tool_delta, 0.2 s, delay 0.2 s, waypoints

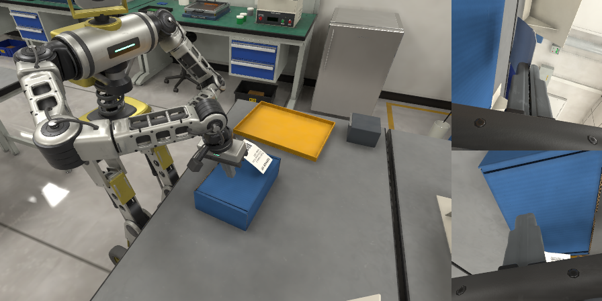R 17 521 542, 23 96 18, -87 11 48, 0. L 51 551 690, 85 21 -48, 18 -98 -10, 0. Base. Camera 702, 0 64 77, 100 -1 0

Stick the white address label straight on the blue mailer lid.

R498475507499499498501 L455487482500501500501 B499500500
